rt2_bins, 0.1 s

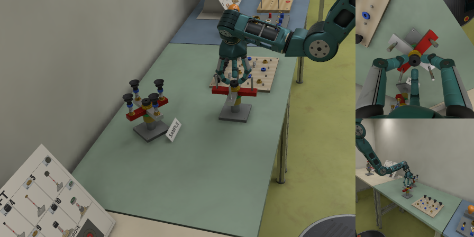R 513 115 149, 0 0 -100, -65 76 0, 32, tips 0 -24 152, 20 12 152, -22 13 152. Base. Camera -313 989 877, 65 -48 -59, -66 -74 -12

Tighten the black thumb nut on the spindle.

0 128 128 128 128 128 128 198 128 127 128 128 128 128 128 128 128 128 128 128
